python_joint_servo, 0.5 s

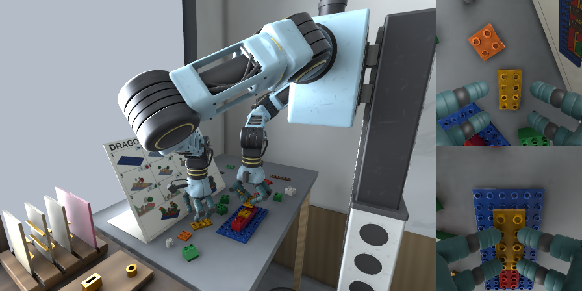R joints 57 2 -107 102 -127 82 107, 224 75 47, 0 0 -100, -100 -3 0, 14, tips 19 -15 109, 19 15 109, -19 15 109, -19 -15 109. L joints 54 59 -96 118 -126 68 38, 331 213 34, 0 0 -100, 87 -49 0, 38, tips 19 27 112, 19 -27 112, -19 -28 112, -19 27 112. Torso joints 757. Base. Camera -44 688 421, 52 -81 -26, -84 -54 0
right.servo_j([0.993, 0.027, -1.872, 1.784, -2.208, 1.428, 1.861])
right.gripper.move(0.014)
right.move_thumb(0.019, -0.015, 0.109)
right.move_index(0.019, 0.015, 0.109)
right.move_middle(-0.019, 0.015, 0.109)
right.move_ring(-0.019, -0.015, 0.109)
left.servo_j([0.935, 1.032, -1.668, 2.060, -2.200, 1.189, 0.659])
left.gripper.move(0.038)
left.move_thumb(0.019, 0.027, 0.112)
left.move_index(0.019, -0.027, 0.112)
left.move_middle(-0.019, -0.028, 0.112)
left.move_ring(-0.019, 0.027, 0.112)
torso.move(0.757)
base.move(0.000, 0.000, 0.000)

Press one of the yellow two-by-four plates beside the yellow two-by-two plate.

right.servo_j([0.972, 0.023, -1.893, 1.743, -2.228, 1.396, 1.846])
right.gripper.move(0.000)
right.move_thumb(0.019, -0.007, 0.104)
right.move_index(0.019, 0.002, 0.099)
right.move_middle(-0.019, 0.002, 0.099)
right.move_ring(-0.019, -0.003, 0.101)
left.servo_j([0.882, 0.973, -1.688, 1.959, -2.246, 1.126, 0.657])
left.gripper.move(0.037)
left.move_thumb(0.019, 0.027, 0.111)
left.move_index(0.019, -0.027, 0.111)
left.move_middle(-0.019, -0.027, 0.111)
left.move_ring(-0.019, 0.027, 0.111)
